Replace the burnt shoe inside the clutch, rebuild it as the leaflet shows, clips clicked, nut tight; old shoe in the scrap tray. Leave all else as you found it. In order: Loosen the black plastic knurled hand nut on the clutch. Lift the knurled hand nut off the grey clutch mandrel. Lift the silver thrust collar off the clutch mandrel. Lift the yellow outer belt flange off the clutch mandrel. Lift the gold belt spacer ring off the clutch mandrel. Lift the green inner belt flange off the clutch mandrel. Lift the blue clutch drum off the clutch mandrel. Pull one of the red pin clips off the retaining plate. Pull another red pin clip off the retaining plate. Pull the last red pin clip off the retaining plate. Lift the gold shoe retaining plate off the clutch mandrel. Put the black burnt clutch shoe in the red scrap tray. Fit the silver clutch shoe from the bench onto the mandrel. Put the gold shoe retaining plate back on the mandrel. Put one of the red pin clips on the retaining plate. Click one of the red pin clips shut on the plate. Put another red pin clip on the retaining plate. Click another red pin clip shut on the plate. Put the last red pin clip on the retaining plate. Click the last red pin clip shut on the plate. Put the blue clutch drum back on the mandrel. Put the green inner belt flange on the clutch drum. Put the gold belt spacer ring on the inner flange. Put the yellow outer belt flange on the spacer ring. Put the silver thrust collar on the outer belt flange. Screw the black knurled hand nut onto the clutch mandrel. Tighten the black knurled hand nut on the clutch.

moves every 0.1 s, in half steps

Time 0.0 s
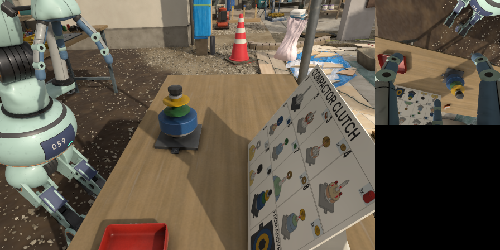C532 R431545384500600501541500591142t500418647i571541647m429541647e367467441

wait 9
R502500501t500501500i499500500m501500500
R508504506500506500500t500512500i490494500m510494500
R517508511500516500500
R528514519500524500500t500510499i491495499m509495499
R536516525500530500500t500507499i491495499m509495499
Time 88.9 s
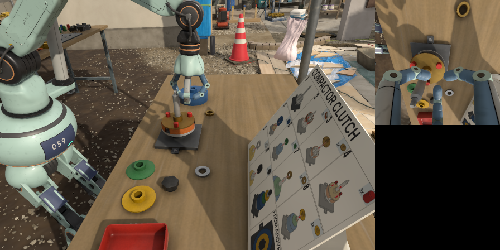C532 R494596424492600496581505441029t500477632i519511632m481511632e420496436

R500568500
R500554500
R500538500
R500526500
R500512500
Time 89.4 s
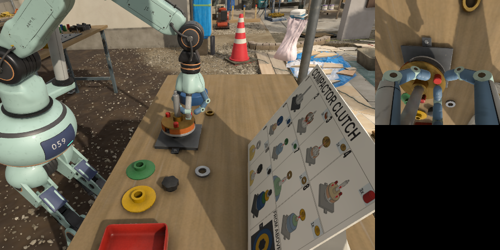C532 R494607424492600496581505441031t500476633i520512632m480512633e424501435

hold
hold
Rt500506500i496498500m504497500
hold
Rt500505500i496498500m504497500
Rt500504500i496497500m505498500
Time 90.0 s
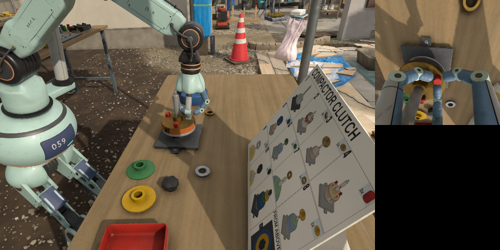C532 R494607424492600496581504441021t500482633i516510633m484509633e424501435

Rt500503500i496497500m505498500
Rt500503500i496497500m505498500
Rt500504500i496498500m504497500
Rt500499500i495498500m500500499
Rt500500499i499500499m502499498
Rt500503498i497498497m505497496
R498502499t500503498m505497497
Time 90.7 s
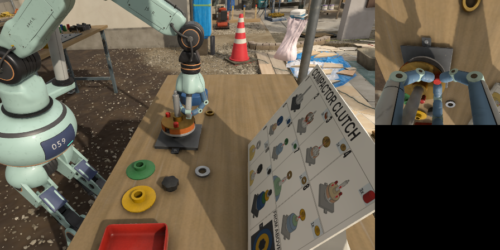C532 R494607424492600496581504441013t500485633i512506633m488507633e424501435

R498508499
R500512500i497499498
R500512500
Ri497499499
Rt500502499i496499499m505498498
hold
Rt500504498i494497497m508496496
Rt500511494i486493490m516491488
Rt500518488i478488480m524487478
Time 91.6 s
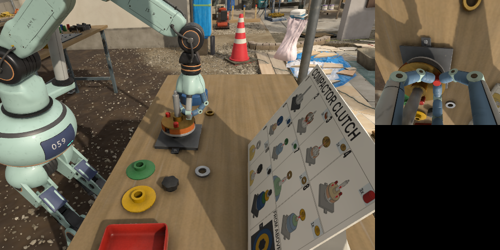C532 R494608424492600496581504441011t500486631i511506631m488506632e424502435

Rt500520485i475487476m526486474
Ri475486476
Rm526485474
R498506499
R498498499
R498490499
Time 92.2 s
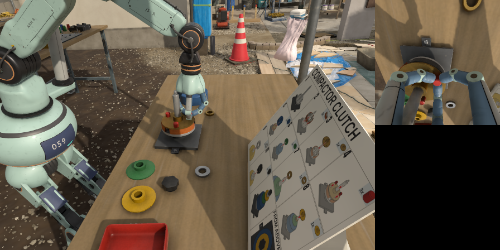C532 R494608424491600496581505441010t500487632i511506632m489507632e424502435

R498482499
R498476499i474486474m526485472
R498480499
R500494500t500516487i477488478m523486477
Rt500513490i480490483m520488482
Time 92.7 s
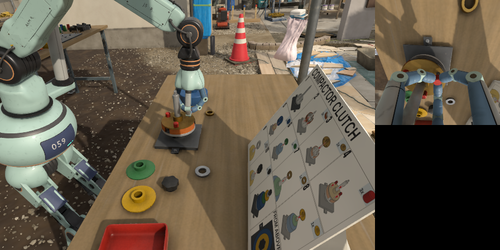C532 R494604424492600496581504441010t500487632i511506633m489507633e423500435

hold
Rt500512491i482492486m518489484
R502488501t500508494i487494490m514492488
R507478500t500506496i489496493m512493491
R529480500t500505497i491497495m510495493
R555488501t500504497i493499495m508495494
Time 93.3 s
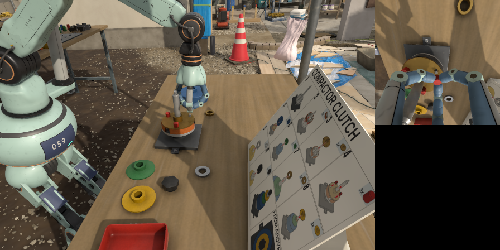C532 R496601424492600496581504441010t500487632i511506633m489507633e423501436

R578498502t500503498i494499496m507496495
R587508504t500502499i495500497m506496496
R580528506t500502498
R565550508m506496495
R539570507t500503498
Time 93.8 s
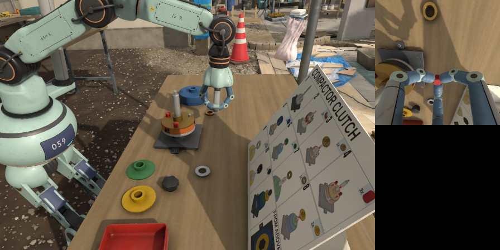C532 R517606425491600496581505441011t500486632i511506632m489507633e438524437

R515580503
R504572501t500502499i496500498m505497497
R501562498t500501499i497500498m504498497
R501544498i496500498
R500530500
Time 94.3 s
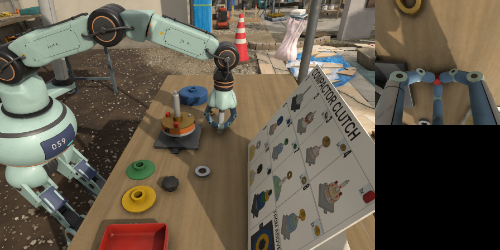C532 R519624426492600496581505441012t500486632i512506632m489507632e441535437

R500514500
R500504500
hold
hold
Rt500501500i498500500m502499499
Rt500501500i500500501m501500500
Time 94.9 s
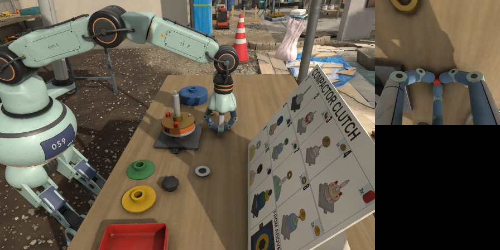C532 R519626426492600496581504441012t500485632i511506632m488507632e442535437

Rt500498500i502501500m498501500
Rt500495500i504502500m497502500
Rt500491501i509505500m492504500
Rt500493500i509506500
Rt500496500i509506501
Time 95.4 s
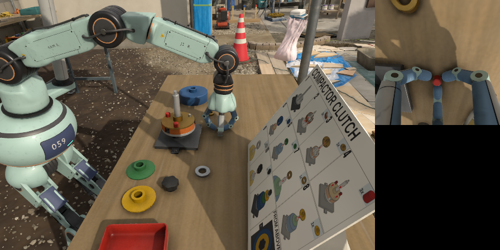C532 R519626426492600496581504441027t500477633i518510631m482511632e442535437

Ri507505501
hold
hold
R500494500i502501502
R500482500
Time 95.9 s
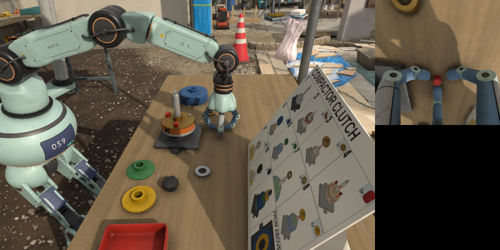C532 R519625426492600496581504441034t500476632i524514632m480512632e441535437

R500462500i499499501
R500444500i497498500
R499426502499500497500i496498499
R499410502
R497400501499500497500
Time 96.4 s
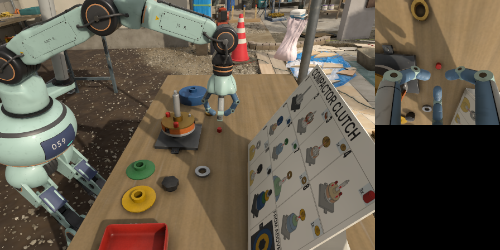C532 R519608426494600496581503441032t500476632i521512633m480512632e438526437

R496398499499500497500
R491396499501500496500
R484398499499500494500
R467410499499500494500
R440430500499500494500
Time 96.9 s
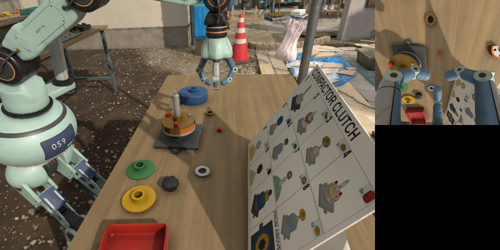C532 R515581426498600496581499441032t500476632i520512632m480512632e430509437

R418458500499500494500
R402480501499500494500
R398496501499500494500
R396502500499500494500
R401512500501500496500
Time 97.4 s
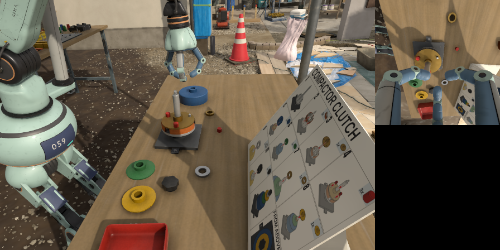C532 R490576426505600494581492442032t500476632i520512632m480512632e405483438

R410528501501500496500
R437550501
R471570500
R496584499
R502586501
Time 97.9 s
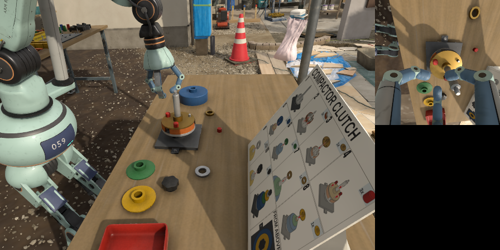C532 R476590426508600494581491441032t500476632i520512632m479512632e399479437

R502578501
R500566500
R500548500
R500534500
R500520500
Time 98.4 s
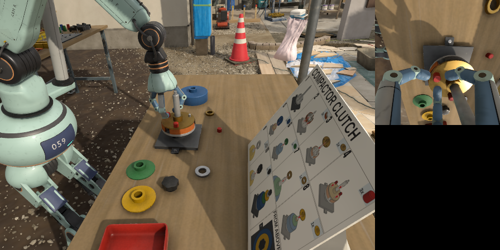C532 R476606426507600494581491441032t500476632i520512632m479512632e407485436

hold
hold
hold
Rt500504500i496497500m504498500
hold
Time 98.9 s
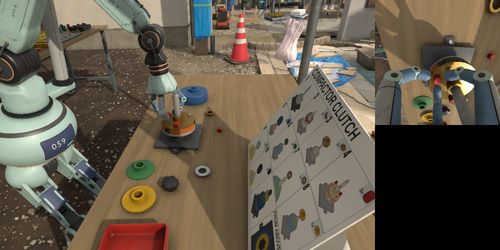C532 R476607426508600494581491442028t500478632i519511632m481511633e408485436

Rt500504500i496497500m504498500
Rt500503500i496498500m504497500
Rt500503500i496498500m504497500
Rt500503500i496498500m504497500
Rt500504500i496498500m504498500
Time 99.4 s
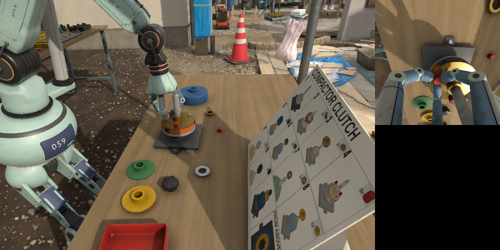C532 R476607426508600494581491442015t500483633i513508633m487507633e408485436

Rt500504500i496497500m504498500
Rt500504500i501500500m505498500
Rt500501499i498499498m502499498
Rt500501497i495498496m504498496
Rt500501498i495498497m503498497
R500504500i497498498m502498498
R500510500m502499498
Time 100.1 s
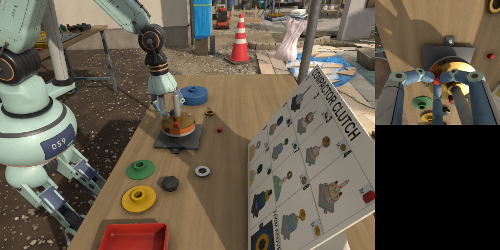C532 R476608426508600494581490441012t500485632i512507632m489506632e408485436

R500512500
R500510500
Ri497498499m503498499
Ri496498499m504498499
hold
Rt500507497i490494494m510494494
Rt500513491i481490484m519489484
Rt500519486i475486475m525486475
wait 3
R501502498
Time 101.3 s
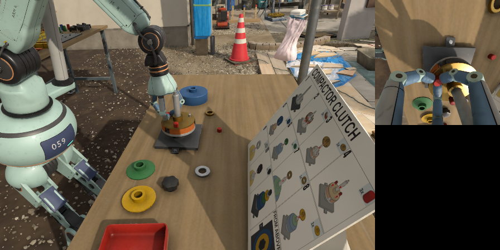C532 R476608426508600494580490441011t500486631i511506631m489507631e408486436

R501494498
R500484500
R500476500
R500480500
Rt500516487i478489479m521487479
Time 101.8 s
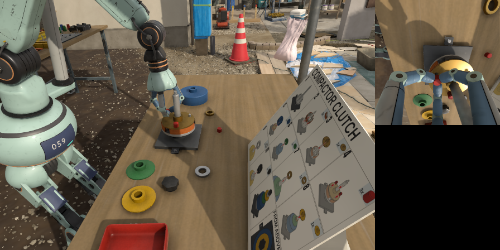C532 R476605426508600494581490442010t500486632i511506632m489506632e406484436

R500500500t500513490i481491484m518489484
hold
hold
R500486500t500510493i485493488m514491488
R500468500t500507495i488495491m511493491
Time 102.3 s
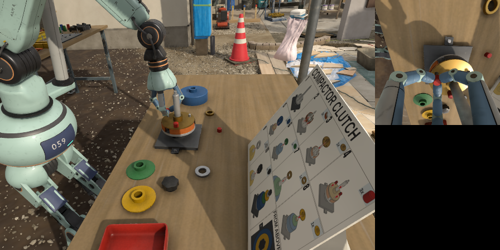C532 R476603426507600494581491441010t500486632i511506632m489506632e406484437

R500448500t500505497i491497494m508494494
R500432500t500504497i493498495m507496495
R500420500t500503498i494499497m506497496
R499416502t500502498i495499497m505497496
R503422509500508500500t500502499i496499498m504498497
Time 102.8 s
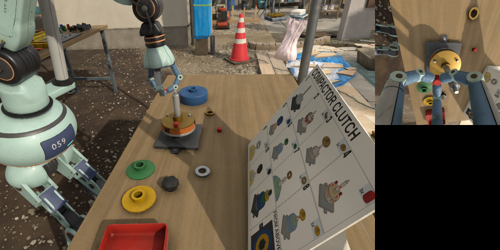C532 R476585426508600494581490442011t500485632i511506632m488506632e397478438

R511438520500518500500
R519464532500528500500t500502499i497499498m504499498
R522486539500534500500
R522498542502538501500m503499498
R524500543502538501500
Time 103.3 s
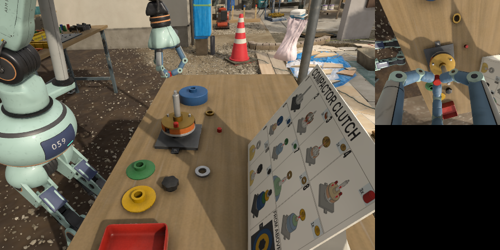C532 R480576434506600493562491422012t500485632i511507632m488506632e397478441

R524500543500538500500
R522500542501536498500m504498498
R522502542501536498500t500501499i497499499
R524502543501538498500t500502499
R524504543500538500500t500501499
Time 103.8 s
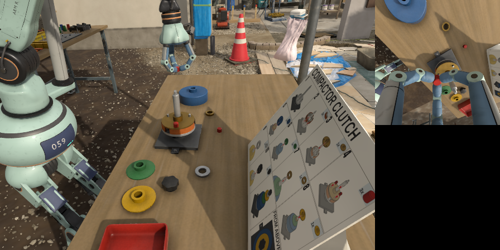C532 R487576446503600491532491406012t500485632i511507632m488506632e404482445

R522508539500536500500t500502499i497499498
R518518534501536498500i496499498
R515532527501538498500
R514548522502538501500
R510562517502538501500i497499498
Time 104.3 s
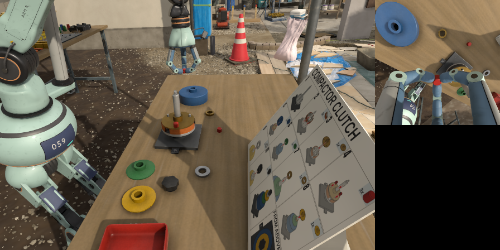C532 R492583455500600491497491400012t500485632i511507632m488506632e412488449

R508572513500538500500t500501499m503499498
R504578508500536500500m504499498
R504586505501536498500t500502499i497498498
R503590502501536498500
R502592501500534500500t500501499i497499498m503499498
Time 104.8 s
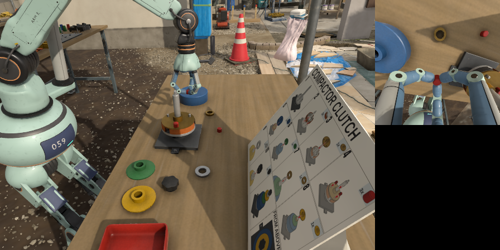C532 R493605457496600492463491408012t500485632i512506632m488506632e422497450

R500588500500532500500t500502499m504498498
R500576500499528497500t500501500m503499499
R500562500499522497500m503499498
R500546500500514500500
R500532500i498499499
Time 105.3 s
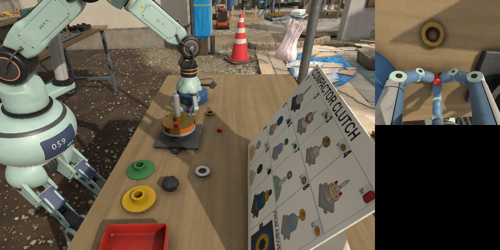C532 R493624457494600492442490419012t500484632i511507632m488506632e429507451

R500514500501502498500
R500504500t500501499m503499499
R500502500500500500500i497499498
Rt500501499i496499497m504498498
Ri497499498m503498498
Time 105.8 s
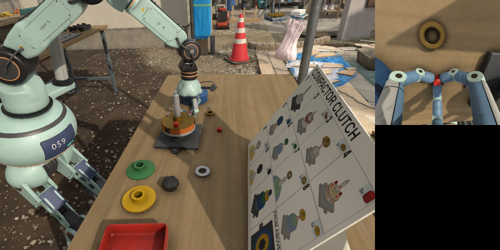C532 R493626457495600493441491420012t500485631i512507632m488506632e430508451

Ri499500500m501499500
Rt500499500i501500500m499501500
Rt500496500i503502500m497502500
Rt500494500i505503500m495503500
Rt500491501i508505500m492505500
Rt500491502m494504501
